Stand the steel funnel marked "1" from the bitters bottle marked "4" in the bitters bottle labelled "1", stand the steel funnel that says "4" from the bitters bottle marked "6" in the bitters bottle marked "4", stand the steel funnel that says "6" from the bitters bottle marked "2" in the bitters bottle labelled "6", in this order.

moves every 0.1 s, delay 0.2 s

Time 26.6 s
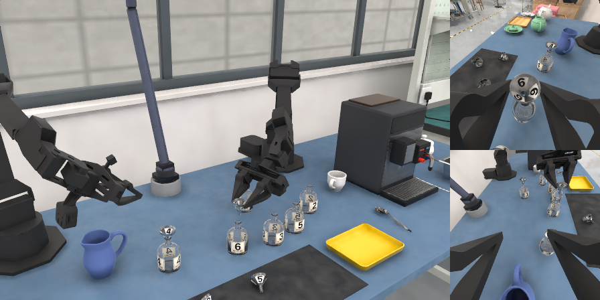C522 R448613461559559556564508424060 L510629472442556441427496568037

hold
L498503501500500500500
L496509503502500500500
L496510503
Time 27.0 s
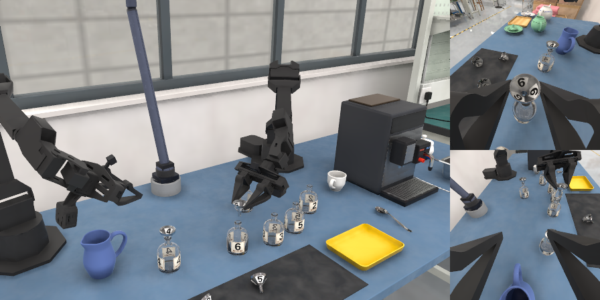C522 R448613461559559556564508424060 L510629472442555440427496568037

hold
hold
hold
hold
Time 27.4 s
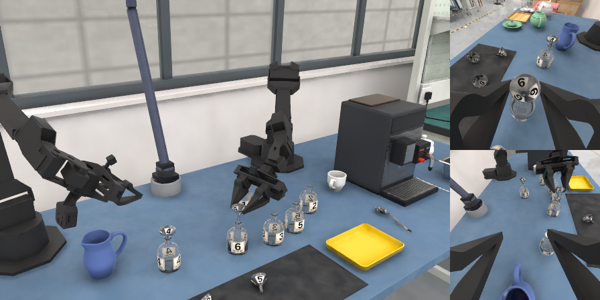C522 R448613461559559556564508424060 L509633473442557442427495568037

L501494497
L501492496498500501500
L502492495
hold
hold
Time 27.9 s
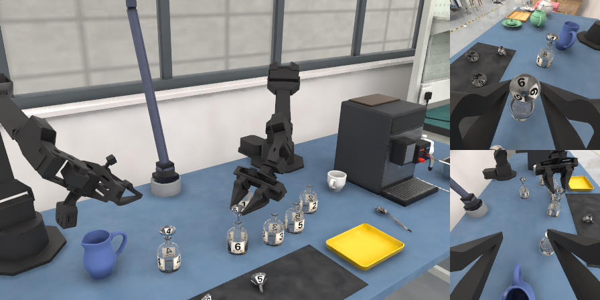C522 R448613461559559556564508424060 L509634473442557442427494568037

hold
L500489496
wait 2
L500481497496500501500
L500475498495500501500
L499478497
L498483497496500501500
L497484497
hold
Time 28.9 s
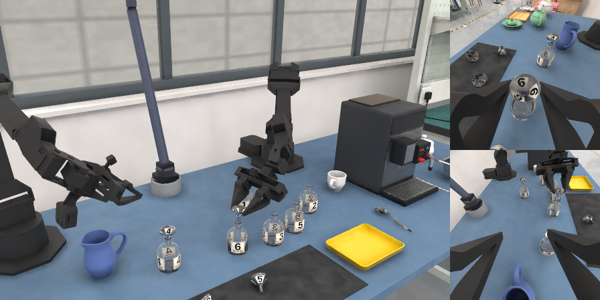C522 R448613461559559556564508424060 L509634473441557442427495568037

hold
L498485497
hold
hold
L499492498498500500500
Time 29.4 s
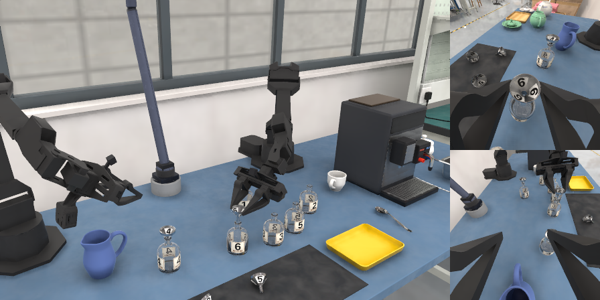C522 R448613461559559556564508424060 L509633472441557442427495569037

L499499498500500500500
L499503498
L499505497
L499501496500500501500
L499499496
hold
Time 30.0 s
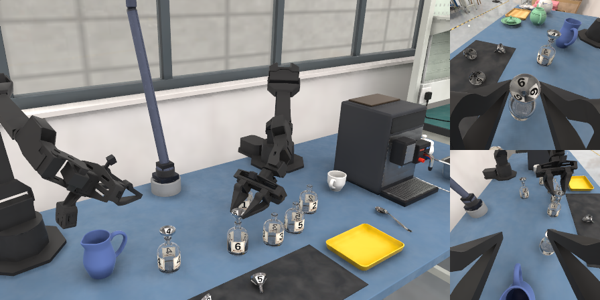C522 R448613461559559556564508424060 L509637473441558443428494569037

hold
hold
L499492497498500500523
hold
hold
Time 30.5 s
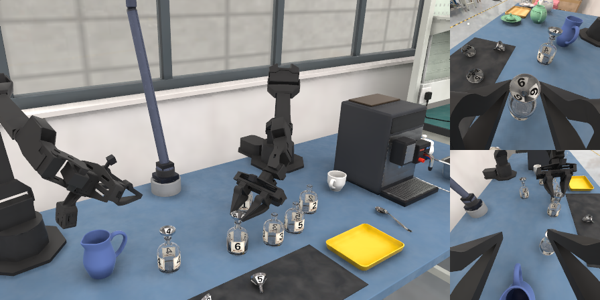C522 R448613461559559556564508424060 L509638472441558444427493568039

hold
L499491496
hold
L501483499
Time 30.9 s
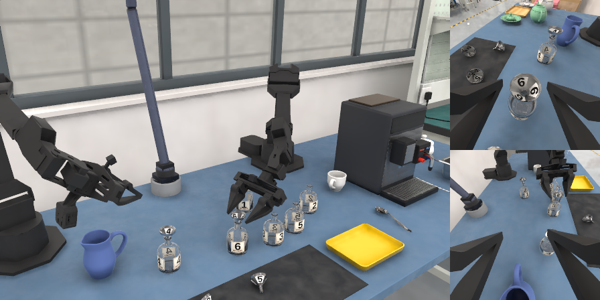C522 R448613461559559556564508424060 L509638473442558444427493568060

L503467503496500501500
L506453509
L510441517
L512439527
L511445538
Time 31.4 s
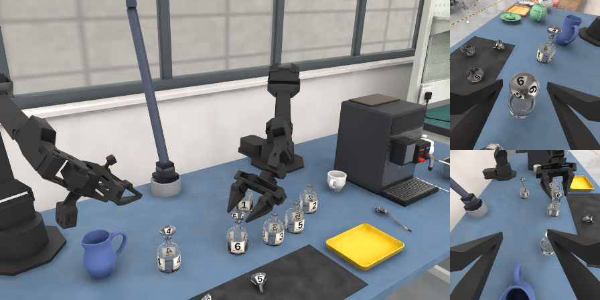C522 R448613461559559556564508424060 L509634474441559444427493568060

L509452542
L508460540
L506468530
L505476518
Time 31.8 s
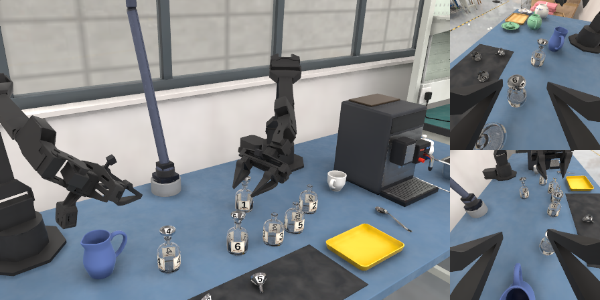C522 R448613461559559556564508424060 L513622485441558443427494569060

hold
hold
hold
hold
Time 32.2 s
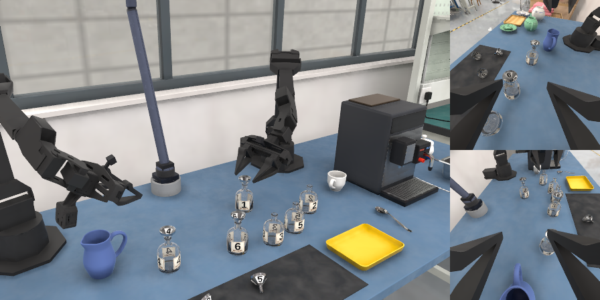C522 R448613461559559556564508424060 L514619491441558443428494569060

hold
hold
hold
hold
